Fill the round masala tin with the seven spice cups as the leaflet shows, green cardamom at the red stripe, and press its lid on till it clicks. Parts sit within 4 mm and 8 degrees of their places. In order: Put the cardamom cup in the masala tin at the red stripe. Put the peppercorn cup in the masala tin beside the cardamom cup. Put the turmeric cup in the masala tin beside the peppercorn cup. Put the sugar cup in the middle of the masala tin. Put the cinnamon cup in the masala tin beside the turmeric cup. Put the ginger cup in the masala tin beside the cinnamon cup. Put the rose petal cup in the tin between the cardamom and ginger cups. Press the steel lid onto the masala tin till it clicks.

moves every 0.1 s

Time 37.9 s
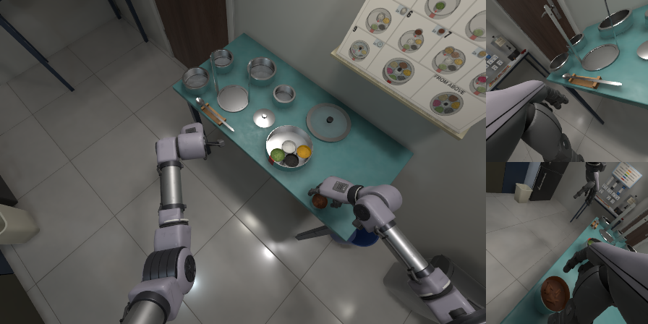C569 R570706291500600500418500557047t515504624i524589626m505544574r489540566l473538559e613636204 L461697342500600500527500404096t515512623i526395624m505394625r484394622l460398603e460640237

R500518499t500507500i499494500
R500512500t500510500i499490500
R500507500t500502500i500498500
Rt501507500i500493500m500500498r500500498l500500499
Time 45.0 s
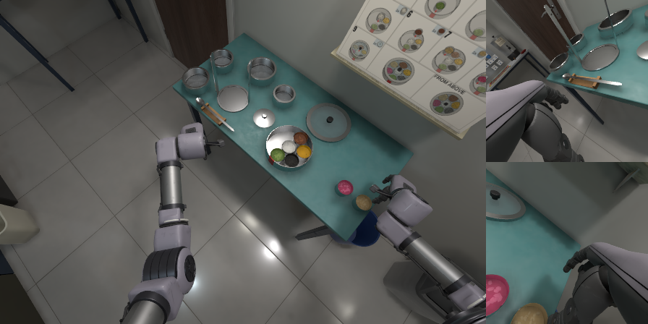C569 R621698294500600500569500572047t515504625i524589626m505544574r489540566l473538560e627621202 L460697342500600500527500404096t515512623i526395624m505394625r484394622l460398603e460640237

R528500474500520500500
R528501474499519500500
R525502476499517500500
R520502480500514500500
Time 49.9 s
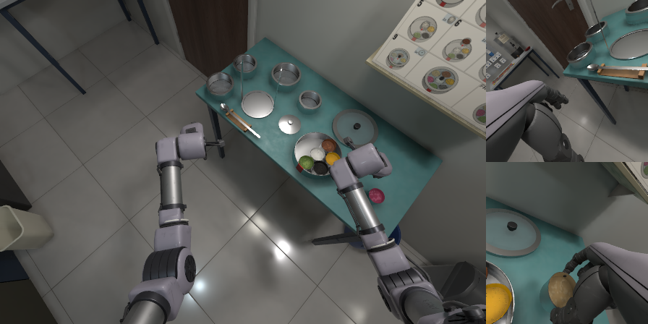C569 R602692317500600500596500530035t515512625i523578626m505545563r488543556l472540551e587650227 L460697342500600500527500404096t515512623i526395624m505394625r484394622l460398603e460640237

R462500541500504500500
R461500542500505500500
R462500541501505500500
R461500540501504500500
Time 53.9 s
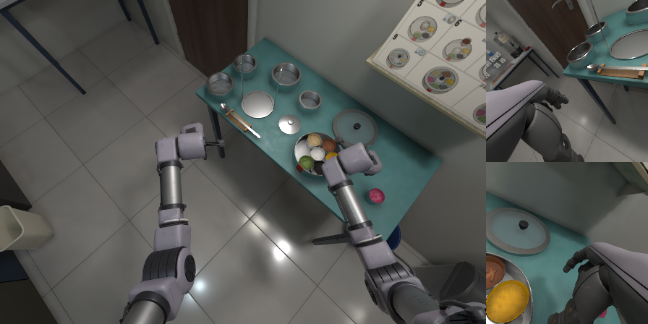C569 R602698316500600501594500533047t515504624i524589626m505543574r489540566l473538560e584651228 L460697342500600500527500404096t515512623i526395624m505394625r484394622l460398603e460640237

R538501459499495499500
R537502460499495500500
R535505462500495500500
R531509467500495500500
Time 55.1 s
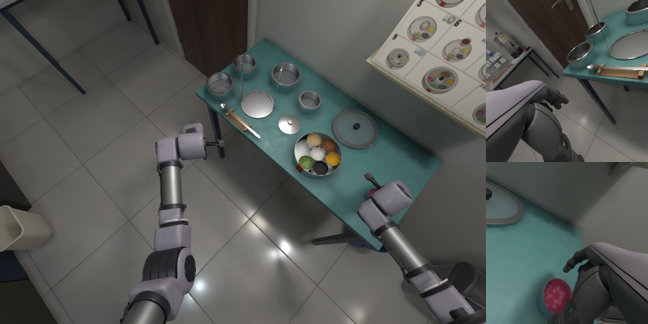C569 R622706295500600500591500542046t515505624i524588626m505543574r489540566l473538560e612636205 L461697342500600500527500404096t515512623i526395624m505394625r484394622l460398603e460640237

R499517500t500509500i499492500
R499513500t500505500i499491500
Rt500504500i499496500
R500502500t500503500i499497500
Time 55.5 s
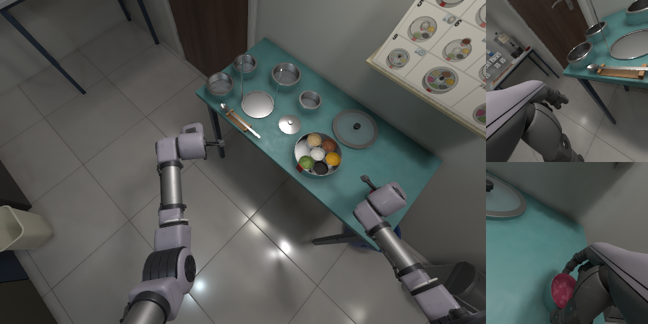C569 R622711295500600500591500542036t515511624i523580626m505543574r489540566l473538560e608639206 L460697342500600500527500404096t515512623i526395624m505394625r484394622l460398603e460640237

Ri500500499
Rt501501500i500497499
Rt501507500i499490499m500500498r500500498l500500498
Rt501513499i499484498m500500497r500500497
Rt501515499i499485498m500500497l500500497
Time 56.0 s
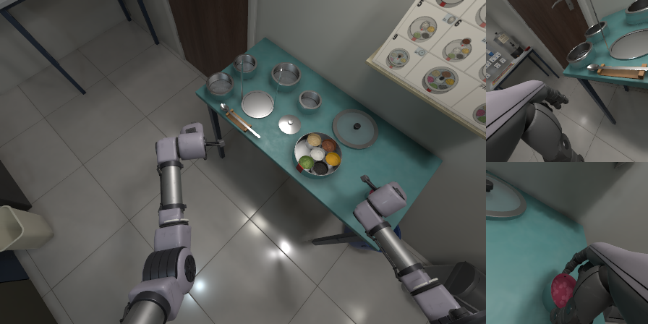C569 R622711295500600500591500542034t515512624i523578625m505543572r489540564l473538558e608639205 L460697342500600500527500404096t515512623i526395624m505394625r484394622l460398603e460640237

R501500500t501517498i499484498m500500497r500500497
Rt502517498m500500497r500500497l500500498
Rt502516498m500500497l500500498
Rt502513499i499487498m500500497r500500497l500500498
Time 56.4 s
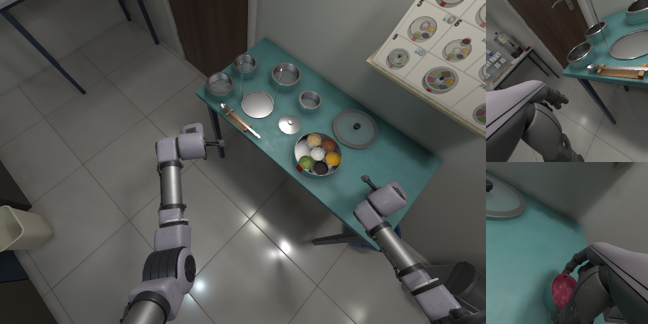C569 R622711295500600500591500542033t514513624i523577626m505544569r489540560l473538556e608639206 L460697342500600500527500404096t515512623i526395624m505394625r484394622l460398603e460640237

Rt502510499i499489498m500500497l500500498
R500496500t502507500i499493499m500500497r500501497l500501498
R500490500t502505500i499494499m500501498r500501499
R499480501t502505500i500495500r500502500
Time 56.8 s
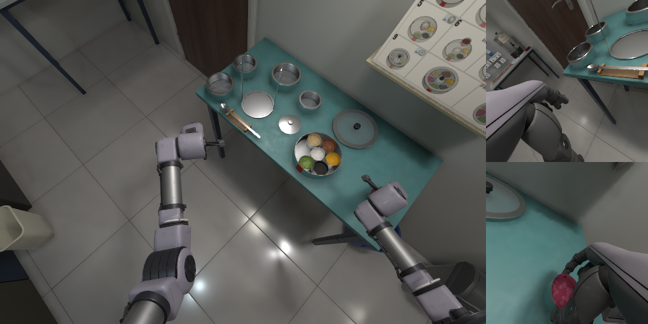C569 R622709295500600500591500542034t514512624i523578626m505544565r488541558l473539553e610638205 L460697342500600500527500404096t515512623i526395624m505394625r484394622l460398603e460640237

R497469503500499499500t501508499i499494499m500500501r500501501
R489465509500497500500t501511499i499491499m500500501r500501500
R477467518499494500500m500500499r500501499l500501499
R465475526499491500500i499490498m500501498r500501498l500501498
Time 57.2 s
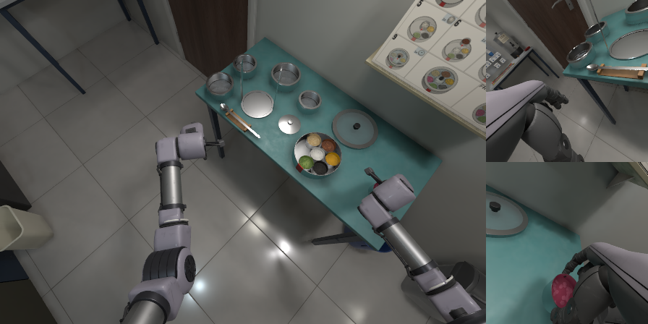C569 R618696299500600500589500546034t514512624i523578626m505544566r488542558l473539553e613635207 L461697342500600500527500404096t515512623i526395624m505394625r484394622l460398603e460640237

R458486531500489500500
R456495532500489500500
R456499532500489500500
R456500532500489500500i499490499m500500499
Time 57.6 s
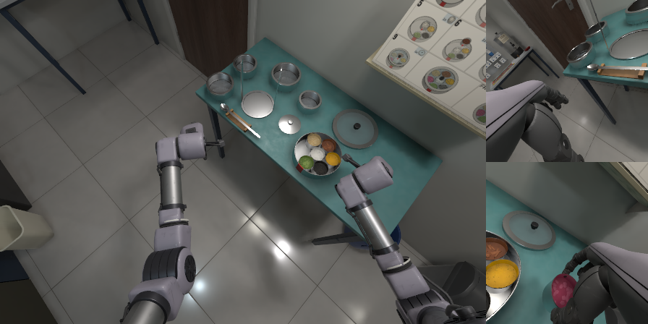C569 R600692311500600500581500559034t514512624i523578625m505545564r488543556l472540551e594647216 L460697342500600500527500404096t515512623i526395624m505394625r484394622l460398603e460640237

R457500532500489500500t502511499i499489499
R457500532501489500500r500500499
R457500533501489500500
R456500533500488500500
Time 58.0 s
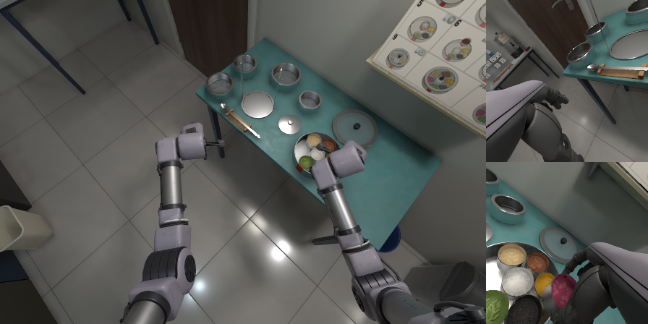C569 R582692325501600500570500571034t515512624i523578626m505545563r488543556l472540551e574653226 L460697342500600500527500404096t515512623i526395624m505394625r484394622l460398603e460640237

R457500532500488501500t501509500i499491499
R459502531501489501500t501508500i499492499
R461505529501490500500t501507500r500500501
R467508524500492500500i499493499m500500501
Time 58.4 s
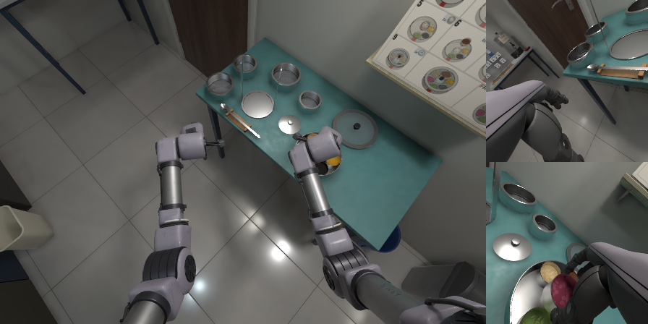C569 R565693338500600500558500582034t514512625i523578626m505545563r488543556l472540551e559652237 L460697342500600500527500404096t515512623i526395624m505394625r484394622l460398603e460640237

R478511516500494500500t501509499i499492499
R489511509t501510499i499491499
hold
Rm500500499
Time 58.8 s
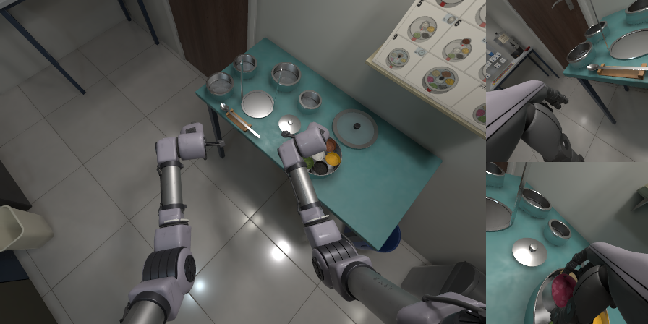C569 R558697343501600500553500585034t514512624i523578626m505545564r488543556l472540551e554651241 L460697342500600500527500404096t515512623i526395624m505394625r484394622l460398603e460640237

R500500500t502509499
hold
Rt502507500i500492499
Ri499493499m500500501l500500501
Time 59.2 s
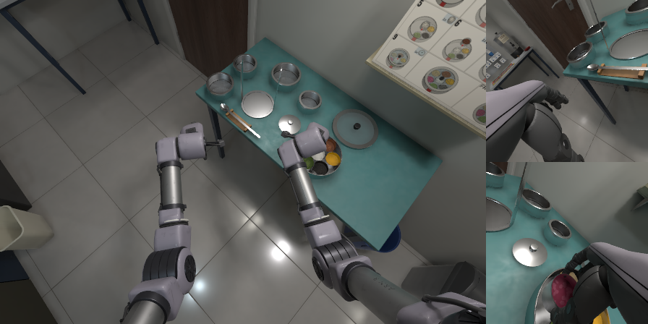C569 R558697343501600500553500585034t515512624i523578626m505545563r488543556l472540551e554651241 L460697342500600500527500404096t515512623i526395624m505394625r484394622l460398603e460640237

R500501499t501506500r500499501
R500505499t500508499i499492499m500500502
R500510499t500511499i499491499m500500501
R500515500t501512499i499490499m500500499r500501499l500500499
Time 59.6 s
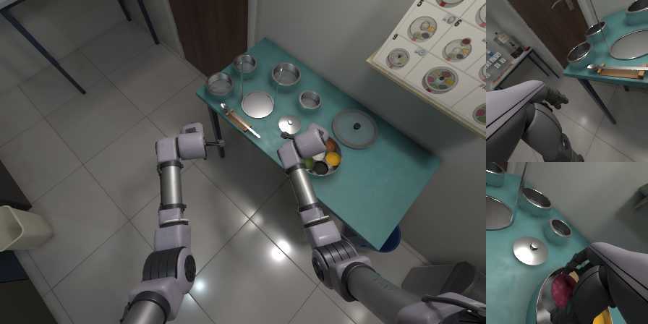C569 R558699342500600500553500585034t514512624i523578626m505545564r488542557l472540552e554651240 L460697342500600500527500404096t515512623i526395624m505394625r484394622l460398603e460640237

R500518500t502511499
R500519500t502509499
R500517500t502508500i499491499
R500514500t501504500i500496500
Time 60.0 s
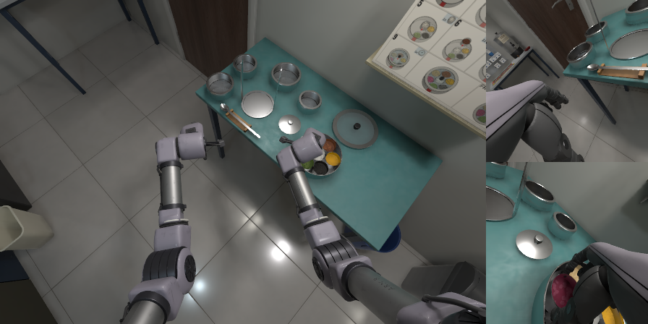C569 R558707342501600500553500585034t515512624i523578626m505545563r488543556l472540551e555651241 L460697342500600500527500404096t515512623i526395624m505394625r484394622l460398603e460640237

R500510500t499500500i500501500
R500506500
Rt500499500i500501500
Rt500499500
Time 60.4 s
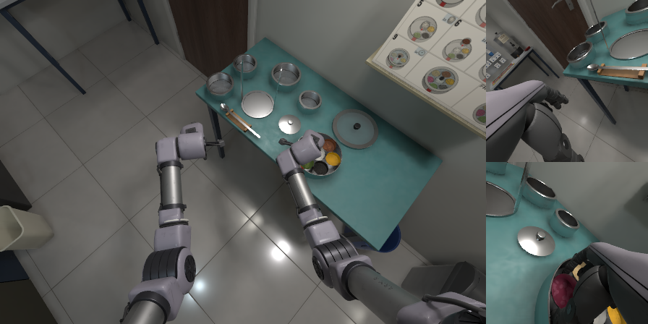C569 R558710342500600500553500585036t514511624i523580626m505545563r488543556l472540551e555651241 L460697342500600500527500404096t515512623i526395624m505394625r484394622l460398603e460640237

Rt500499500i500501500
Rt500496500i500504500m500500501r500500501l500500501
Rt501496500i501505500m500499505r500498504l500499504
Rt501497500m500498507r500497507l501498505
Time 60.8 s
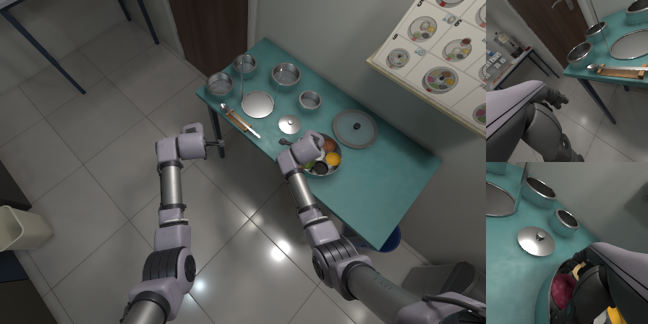C569 R558710342500600500553500585041t514508624i524584626m505544566r488542558l473539553e555651241 L460697342500600500527500404096t515512623i526395624m505394625r484394622l460398603e460640237

R500495500t501500500m500498508r500497507l501498506
R500486500m500500506r500499505
R507478502500499501500m500501504r500500503l500500503
R519474506500498501500i500499500r500500502
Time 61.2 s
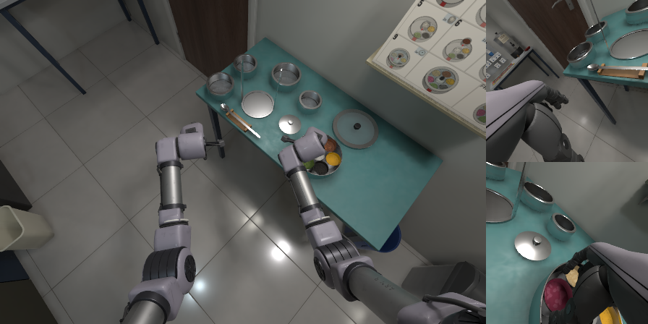C569 R560703343500600500552500585041t515508624i524585626m505544573r489540565l473538558e556651240 L460697342500600500527500404096t515512623i526395624m505394625r484394622l460398603e460640237

R534477511500498500500t500502500
R545485516500497500500t500506500i500495500m500500501r500500501l500500501
R551493518500497500500t500509500i499492500
R553497517500496500500t500499500i500500499
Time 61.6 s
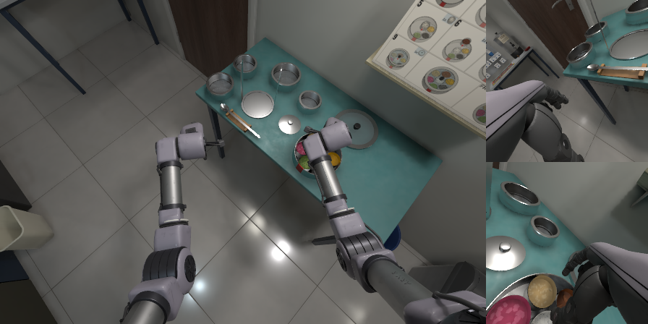C569 R578698349500600500549500587032t515514625i523579626m505544574r489540566l473538560e569650245 L460697342500600500527500404096t515512623i526395624m505394625r484394622l460398603e460640237

R553499517500497500500t500504500i499495499m500500499r500500499l500500499
R552500517500497500500t500498500i500498500m500499500r500500501l500499500
R550500517500497500500t500502500i499495500m500499500r500500501l500499500
R549501516500497499500t500504500i500497500m500500501r500500501l500500501
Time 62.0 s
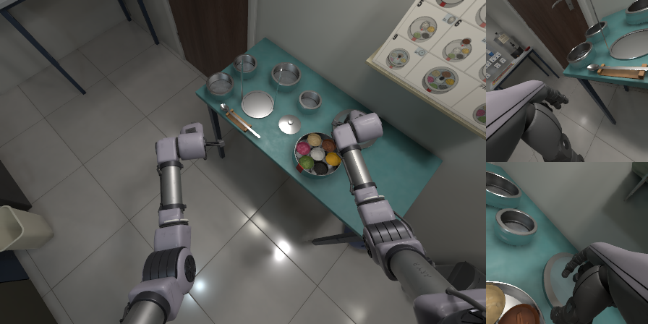C569 R600698356499600499545501590031t515514625i523576626m505543574r489540567l473537559e584644252 L460697342500600500527500404096t515512623i526395624m505394625r484394622l460398603e460640237

R541501513501497499500
R530502509t500500499
R518502506500499500500t500505499i499493499m500500499r500500499l500500499
R508502503t500501500i500499500m500500499
